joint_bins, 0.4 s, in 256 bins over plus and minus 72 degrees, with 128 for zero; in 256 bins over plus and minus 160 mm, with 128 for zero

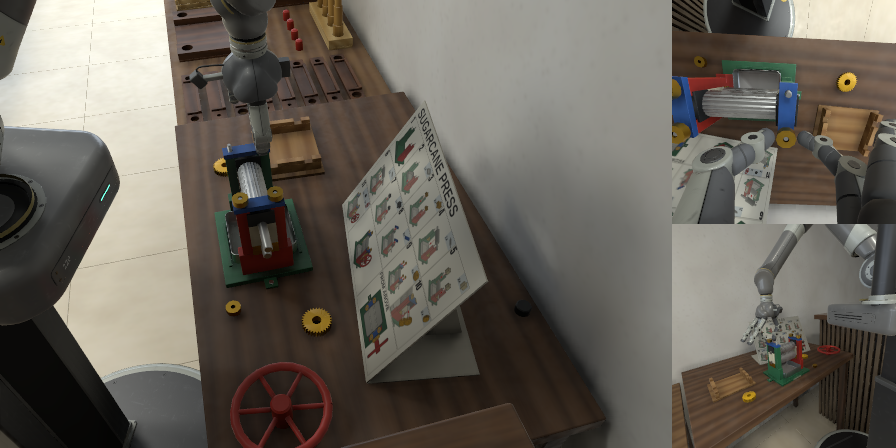R joints -24 32 37 120 -42 44 -40, 318 377 213, 0 0 -100, -34 94 0, 30, tips 0 -25 176, 30 122 160, 0 28 178, -30 125 157. Torso joints 883. Base. Camera 532 -427 845, -6 68 -73, 100 9 0

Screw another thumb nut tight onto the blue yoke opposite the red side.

128 128 128 128 128 128 128 15 128 136 125 128 125 130 128 114 123 128 124 131 128 128 128 128
